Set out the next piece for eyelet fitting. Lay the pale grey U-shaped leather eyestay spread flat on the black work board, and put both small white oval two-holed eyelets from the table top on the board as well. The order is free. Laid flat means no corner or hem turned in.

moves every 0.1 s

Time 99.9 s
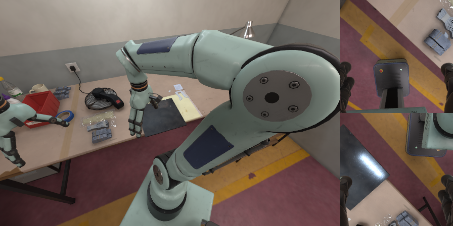C548 R468609343500600500459500409152t500408677i515590678m485590678e532521283 L370606313500600500542500591152t500592677i515409678m485409678e411536234

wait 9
R501500501
R505502509500501500500t500504500i500497500m500497500
R509505520500503500500t500507500i500493500m500493500
R514508531500505500500t500510500i500490500m500490500
R518510538500506500500t500510500i500490500m500490500
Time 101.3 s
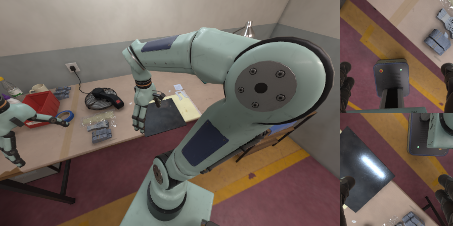C548 R472610351500600500455500411145t500415677i515583679m485583679e530521287 L370606313500600500542500591152t500592677i515409678m485409678e411536234

R521511542501506500500t500509500i500490500m500490500
R522512545501506499500t500507500i500489500m500489500
R522512546501506499500t500506499i500490499m500490499e484496525
R521512546501506500500t500506499i500490499m500490499e483498526
R522511546501507500500t500506500i500490500m500490500
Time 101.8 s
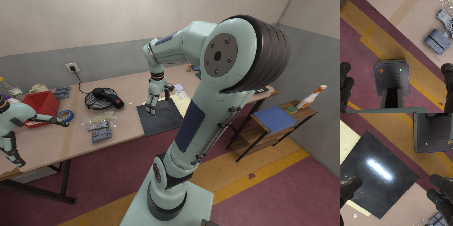C548 R484617374500600499445499416117t500428677i515567678m485567678e523519300 L370606313500600500542500591152t500592677i515409678m485409678e411536234

R522511546501507499500t500507500i500489500m500489500
R522512546502507499500t500508500i500488500m500488500
R521512546502506500500t500509500i500488500m500488500
R522511545501506500500t500509500i500488499m500488499
R522511546501507500500t500509500i500488493m500488493
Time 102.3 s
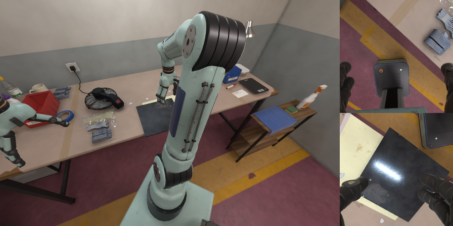C548 R496623399500600499435500424088t500439677i515550678m485550678e515521319 L370606313500600500542500591152t500592677i515409678m485409678e411536234

R521512546501507500500t500509500i500488488m500488488
R521512546502506499500t500509500i500489485m500489485
R522512546502506499500t500509497i500491488m500491488
R522511546501507500500t500510492i500491493m500491493
R522512546501507500500t500511488i500490498m500490498
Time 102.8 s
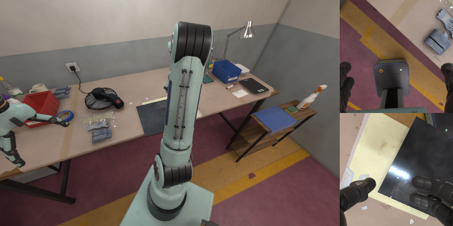C548 R508629423501600499426500432056t500454674i515532660m485532660e508529340 L370606313500600500542500591152t500592677i515409678m485409678e411536234

R521512546502507500500t500511485i500495500m500495500
R521512545502506500500t500510489i500495500m500495500
R521511545501506500500t500509494
R521512546501507500500t500507499
R521514546501507500500t500506500
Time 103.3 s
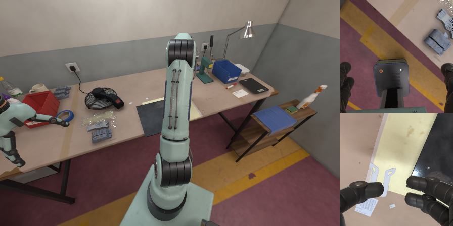C548 R519636447501600499419500442033t500470659i515525660m485525660e506546362 L370606313500600500542500591152t500592677i515409678m485409678e411536234

R520519543502507499500t500502500i500499500m500499500
R518525539502507499500t500499499i500498499m500498499
R515532532502507500500t500501500i500499500m500499500
R512535526501507500500t500501500
R508532519501506500500t500505499i500498499m500498499
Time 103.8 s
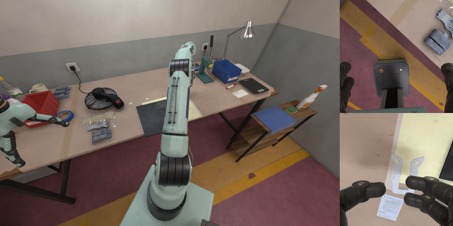C548 R529650465502600500412501453029t500472659i515524660m485524660e509571379 L370606313500600500542500591152t500592677i515409678m485409678e411536234

R505525513501504500500t500501500i500501500m500501500
R503513507t500501500i500501500m500501500
R501504502501501500500
R500499500
hold
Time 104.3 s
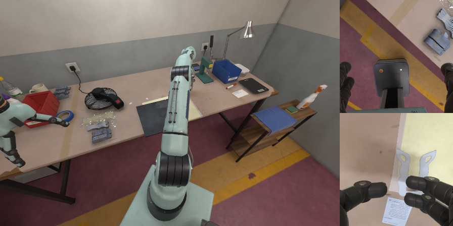C548 R530657469502600500410502456027t500474658i515524660m485524660e510578383 L370606313500600500542500591152t500592677i515409678m485409678e411536234

R499502500
R496514498
R492526496501499500500
R491531496500498500500
R492528496
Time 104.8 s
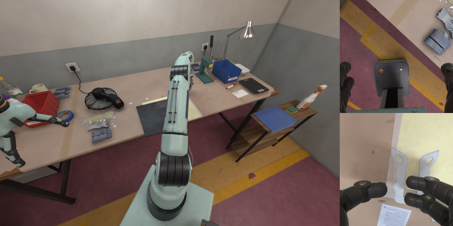C548 R528666468502600500411502455028t500474658i515524660m485524660e508578383 L370606313500600500542500591152t500592677i515409678m485409678e411536234

R495523498
R498516499
R500508499
R500503499i500500501m500500501
hold
hold
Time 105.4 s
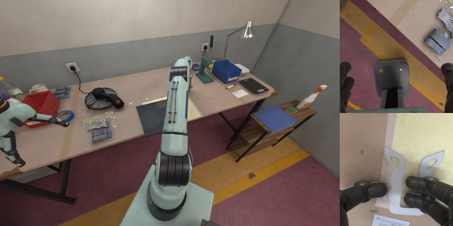C548 R526672468501600501411501455027t500474658i515523659m485523659e508579383 L370606313500600500542500591152t500592677i515409678m485409678e411536235

Rt500504500i500498501m500498501
Rt500507500i500495501m500495501
Rt500510500i500491501m500491501
Rt500500499i500500501m500500501
Rt500501499i500499500m500499500
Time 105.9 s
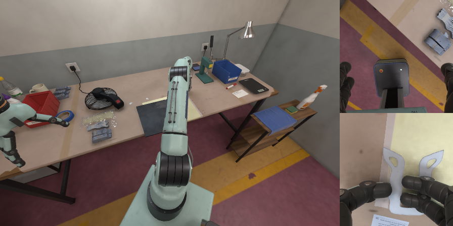C548 R526672468501600501411501455015t500480658i515518659m485518659e508579383 L370606313500600500542500591152t500592677i515409678m485409678e411536235

Rt500503498i500498499m500498499
hold
hold
Rt500502500i500497500m500497500
Rt500502500
hold
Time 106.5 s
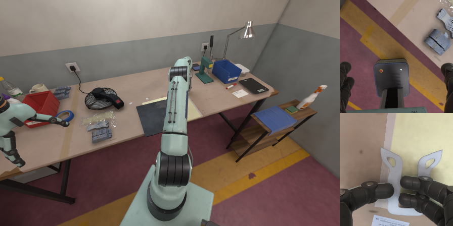C548 R526673467501600500411501455007t500485657i515515658m485515658e508579383 L370606313500600500542500591152t500592677i515409678m485409678e411536235

Rt500502500i500498500m500498500
Ri500498500m500498500
Rt500502500i500498500m500498500
R501502500i500498500m500498500
Rt500502500i500498500m500498500
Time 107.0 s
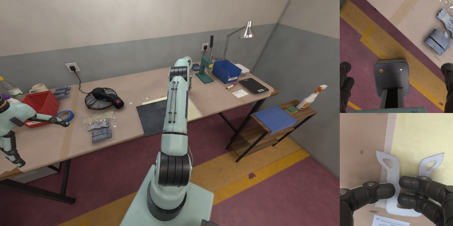C548 R526673468502600501411502455004t500487657i515513658m485513658e508579383 L370606313500600500542500591152t500592677i515409678m485409678e411536235

Ri500498500m500498500
Rt500502500i500498500m500498500
hold
R501500500t500501500
R501495500t500500501i500499501m500499501
R500488499500501500500
R498482497501503500500
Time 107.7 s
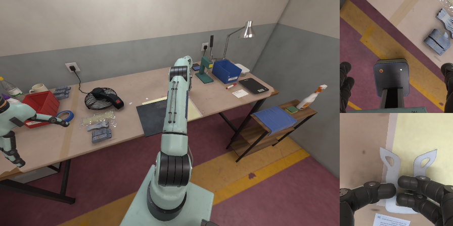C548 R526671467502600500411502455001t500488657i515511659m485511659e508578383 L370606313500600500542500591152t500592677i515409678m485409678e411536234

R496476493500506500500
R494469488500512501500t500500501i500500501m500500501
R492465484500517501500t500503501i500497501m500497501
R490462482499518501500t500504501i500496501m500496501
R490462482499518501500t500499500i500499500m500499500
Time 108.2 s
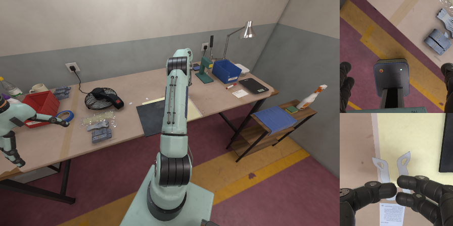C548 R523654461500600501403501477000t500490658i515509660m485509660e505564376 L370606313500600500542500591152t500592677i515409678m485409678e411536235

R491464483499518500500t500501499i500499499m500498499
R493472486499514500500t500501499i500499499
R496486493499507500500
hold
hold
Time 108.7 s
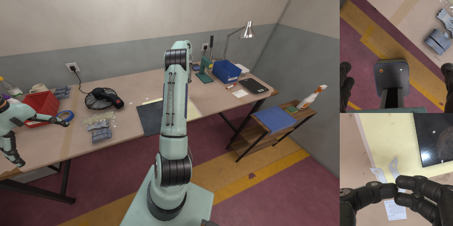C548 R520643456500600500400500496000t500491658i515508659m485507660e503555370 L370606313500600500542500591152t500592677i515409678m485409678e411536234

hold
hold
R500501500500508500500
R500504501500516500500t500495501i500505501m500505501
R499505502500519500500t500488501i500512501m500512501
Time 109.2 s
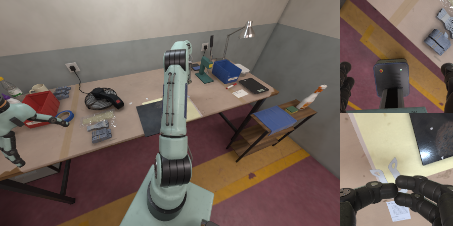C548 R520644456500600500400500507000t500490658i515508659m485508660e503556370 L370606313500600500542500591152t500592677i515409678m485409678e411536234

R499504502500519500500t500484502i500516501m500516501
R500504502500519500500
R501504501500519500500t500493500i500507500m500507500
R499504501500519500500
R499504501500519500500
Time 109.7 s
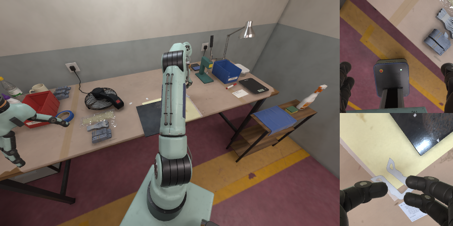C548 R519646457500600500409500542027t500475659i515524660m485524660e501558372 L370606313500600500542500591152t500592677i515409678m485409678e411536234

R499504502500519500500
R500504502500519501500
R500504501501519500500
R500504501500519500500
R499504501500518500500
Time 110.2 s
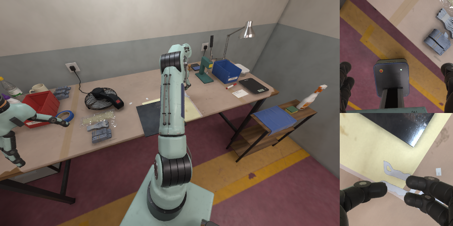C548 R519649458500600500429500571027t500474659i515524660m485524660e499560374 L370606313500600500542500591152t500592677i515409678m485409678e411536234

R500504502500518500500
R500504502500519500500
R500504501500519500500
R499504501500519500500
R500504501500519500500
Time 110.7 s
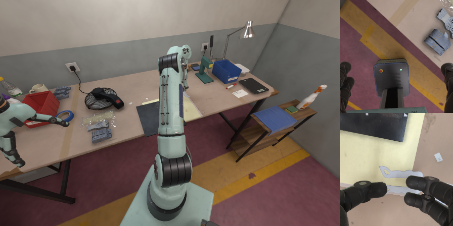C548 R519651459500600500458500591027t500474659i515524660m485524660e497562375 L370606313500600500542500591152t500592677i515409678m485409678e411536234

R500504502500519500500
R500504502500519500500
R499504502500519501500
R499504501500518500500
R500504501500518500500
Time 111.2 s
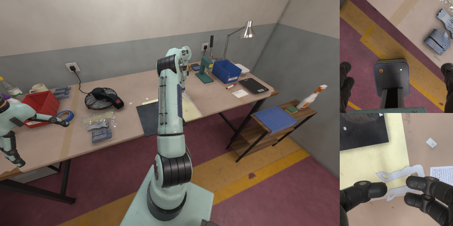C548 R519653460499600499492501600027t500474659i515524660m485524660e496564376 L370606313500600500542500591152t500592677i515409678m485409678e411536234

R499504501500519500500
R500504501500519500500
R499504502500519500500
R500504502500519500500e493507503
R499504501500519500500
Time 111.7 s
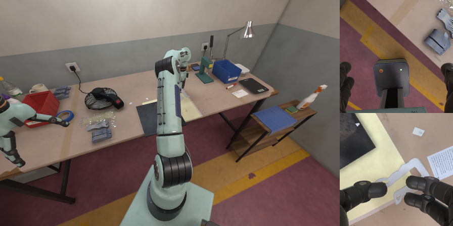C548 R519656461499600499527501596027t500474659i515524660m485524660e493567378 L370606313500600500542500591152t500592677i515409678m485409678e411536234

R500504501500519500500
R500504501500519500500
R500504502500518500500
R500503502500518500500
R499503502500519500500
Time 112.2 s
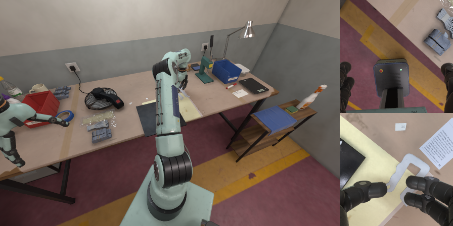C548 R519658461499600499558501581027t500474659i515524660m485524660e491570379 L370606313500600500542500591152t500592677i515409678m485409678e411536234

R499503502500519500500
R499504502500519500500
R500503502500519500500
R500502502499519500500
R500502502499517500500
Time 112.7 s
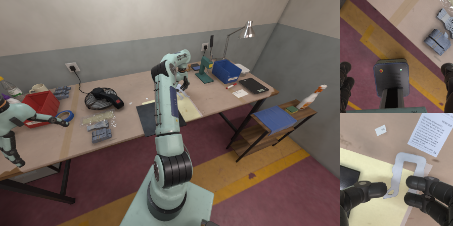C548 R518659463499600499583501555027t500474659i515524660m485524660e489574381 L370606313500600500542500591152t500592677i515409678m485409678e411536234

R500501501500511500500
hold
hold
R500500500
R500502500
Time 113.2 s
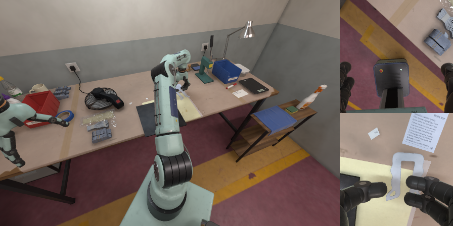C548 R518660463499600499588501547027t500474659i515524660m485524660e489574381 L370606313500600500542500591152t500592677i515409678m485409678e411536234

R500512499
R499522499
R499526500
R499523500
R499517499
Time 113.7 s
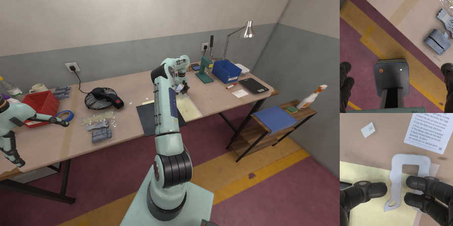C548 R518670463499600499588502547027t500474659i515524660m485524660e488578383 L370606313500600500542500591152t500592677i515409678m485409678e411536234

R500512499
R500507500
hold
hold
Rt500501500m500501501
Rt500503500i500499501m500499501
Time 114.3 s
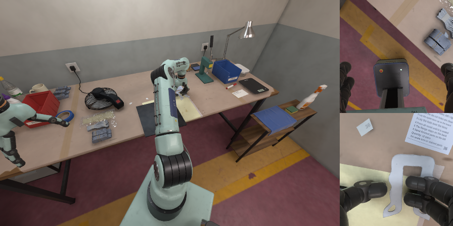C548 R518672463499600499588501547027t500474658i515523659m485523659e488579383 L370606313500600500542500591152t500592677i515409678m485409678e411536235

Rt500506500i500496501m500496501
Ri500492501m500492501
Ri500496500m500496500
Rt500503500i500496500m500496500
Ri500496500m500496500
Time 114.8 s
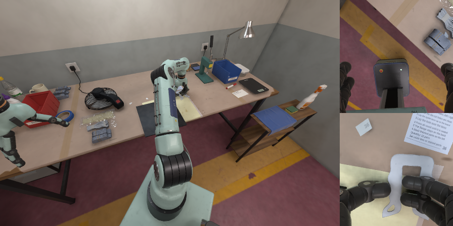C548 R518672463499600500588501547015t500480658i515518659m485517659e488579383 L370606313500600500542500591152t500592677i515409678m485409678e411536235

R499503499t500503501i500496501m500496501
Rt500503501
Rt500499500i500500501m500500501
Rt500502498i500498499m500499499
Rt500504498i500497499m500497499
